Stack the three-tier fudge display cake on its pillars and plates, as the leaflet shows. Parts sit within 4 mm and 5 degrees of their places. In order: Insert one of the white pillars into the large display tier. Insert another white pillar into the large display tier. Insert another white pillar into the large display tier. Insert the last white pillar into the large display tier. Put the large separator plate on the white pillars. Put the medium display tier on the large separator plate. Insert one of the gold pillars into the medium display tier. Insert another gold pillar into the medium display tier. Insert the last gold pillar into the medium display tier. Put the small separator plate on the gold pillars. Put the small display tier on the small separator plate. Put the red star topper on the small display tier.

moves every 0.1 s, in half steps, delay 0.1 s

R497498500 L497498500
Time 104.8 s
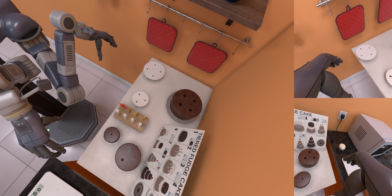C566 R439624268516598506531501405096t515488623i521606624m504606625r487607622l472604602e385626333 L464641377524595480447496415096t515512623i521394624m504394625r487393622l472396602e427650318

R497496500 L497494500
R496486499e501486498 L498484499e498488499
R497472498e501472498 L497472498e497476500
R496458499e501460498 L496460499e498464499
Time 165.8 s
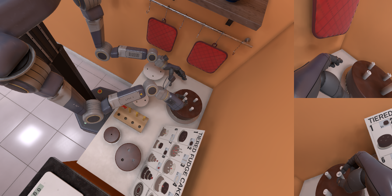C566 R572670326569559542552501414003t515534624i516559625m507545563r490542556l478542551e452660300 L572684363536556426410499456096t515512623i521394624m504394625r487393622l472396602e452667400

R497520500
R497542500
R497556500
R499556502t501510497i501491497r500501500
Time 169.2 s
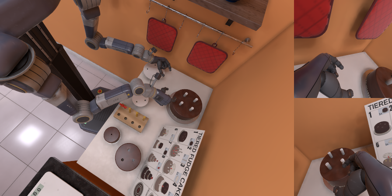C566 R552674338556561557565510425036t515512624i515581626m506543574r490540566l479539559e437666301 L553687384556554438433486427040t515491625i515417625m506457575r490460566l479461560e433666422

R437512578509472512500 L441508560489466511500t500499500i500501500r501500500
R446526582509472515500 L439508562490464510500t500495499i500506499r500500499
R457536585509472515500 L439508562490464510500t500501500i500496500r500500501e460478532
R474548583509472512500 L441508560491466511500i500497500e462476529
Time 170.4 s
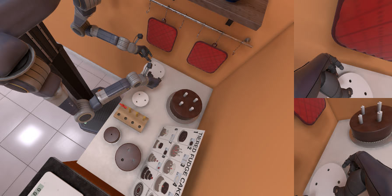C566 R533690376513558580586533461036t515512624i515581626m506543574r490540566l479539559e438665302 L527691413574558465483466407035t515488625i515419625m506457574r490460566l479461559e413657436

R500522497 L498522499
R500544497 L498544499
R497550498 L498550499
R497542500 L498544496
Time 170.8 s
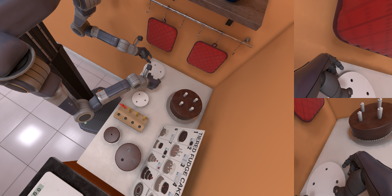C566 R533695375513558580586533461036t515512624i515581626m506543574r490540566l479539559e438666302 L528695413574558465482467407035t515488625i515419625m506457574r490460566l479461559e413657436

R495526506 L499526492
R496508512 L500508487
R495500514 L501500486
R496496512 L501498486
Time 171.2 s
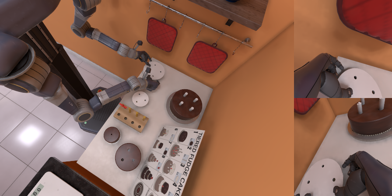C566 R533702377513558580586533461036t515512624i515581626m506543574r490540566l479539559e437666303 L528702411574558465482467407035t515488625i515419625m506457574r490460566l479461559e414658434

R495498509 L500498490
R498498506 L501498493
R498498503 L499498494
Ri500499500
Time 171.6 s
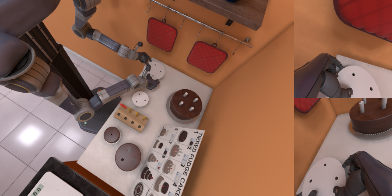C566 R532701379514558580586533461036t515512624i515583625m506543574r490540566l479539559e438666303 L528702409574558465483467407036t515488625i515417625m506457574r490460566l479461559e415658434

hold
Ri500498500 Li500503500
hold
R498500503i500497500 L499498494
R495500506 L501498493i500504500
hold
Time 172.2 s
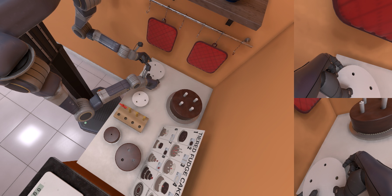C566 R532701379514558580586533461037t515511624i514583625m506543574r490540566l479539559e438666303 L528702409574558465483467407037t515488625i515416625m506457574r490460566l479461559e415659434

R496500505i501496500 L499500494i500506500
hold
Ri501495500 Li501507500
R496498505 L499496494i501508500e505500506
R496480505i501494500 L499478494
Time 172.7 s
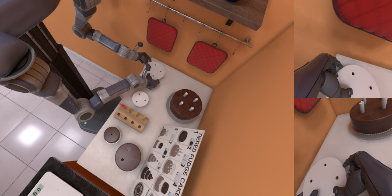C566 R532701379514558580586533461037t515511624i514584625m506543574r490540566l479539559e438666304 L528702409574558466483467407037t515488625i515415625m506457574r490460566l479461559e416659433

R496458502 L502458494i501509500
R503446487501508498500i502493500 L517448481498510499500
R510448470501518498500 L537448463498520499500i501510500
R516452459502524501500i502493500 L551452451498528499500
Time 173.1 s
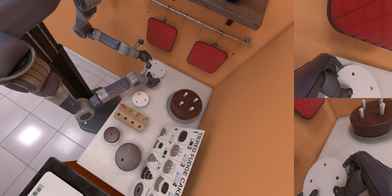C566 R533694378517558579585533458037t515511624i514584625m506543574r490540566l479539559e438666304 L530695408573558464481467408037t515488625i515416625m506457574r490460566l479461559e417659434

R520458455502526501500 L556456444498530499500
R521460456501526498500i502492500 L557456443500532500500i501510500
R520458458501528498500 L557458443500532500500
R519458459503528500500i501491500 L557460440498532499500
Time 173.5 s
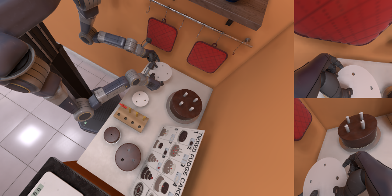C566 R538686368530559575576533444037t515511624i515584625m506543574r490540566l479539559e437666304 L539687399565558452465466412037t515488625i515417625m506457574r490460566l479461559e426664426

R521460460503528500500 L557460440498532499500i501511500
R525464461501528498500e526492495 L559464437498532499500
R528466461501528498500i502490500 L560468435498532499500i501512499
R529470459501528498500i502490500 L560472432498532499500
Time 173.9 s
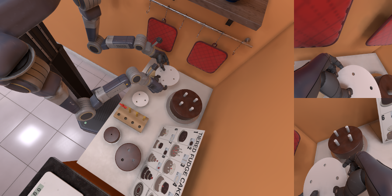C566 R544677357548558566560533427037t515511624i515584625m506543574r490540566l479539559e441665304 L553678386551558437445466424037t515488625i515416626m506457574r490460566l479461559e440668412

R529474459501528498500 L559474430498532499500
R531478460501528498500i502489500 L561478428498532499500
R532484462501526498500 L560484425500532500500i501512499
R535488461501526498500 L560490425500532500500
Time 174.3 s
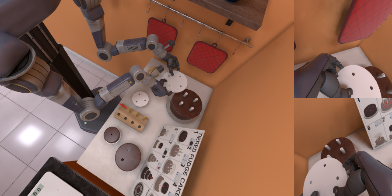C566 R551673346562559553541533415037t515511624i515583625m506543574r490540566l479539559e446663304 L567673372537558427429467438036t515488625i515417625m506457574r490460566l479461559e456666398

R538490461501526498500i502489499 L560492422498532499500e578464454
R539492462501528498500i502488499 L560494422497532500500
R541494463501528498500 L558498421499532502500
R543496465501526498500 L557500420500532500500i502513499
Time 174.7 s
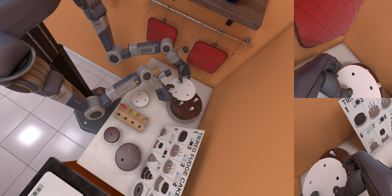C566 R559671335571559538521533408036t515511624i515583625m506543574r490540566l479539559e453660305 L580671357520558421417467455036t515488625i514417625m506457574r490460566l479461559e473659388

R541498463502524497500 L554502420500532500500
R532508474502518497500i502488499 L539514437499524502500
R523520487501510498500 L519524456499516502500i502514499
R513516500 L501522476i502514499
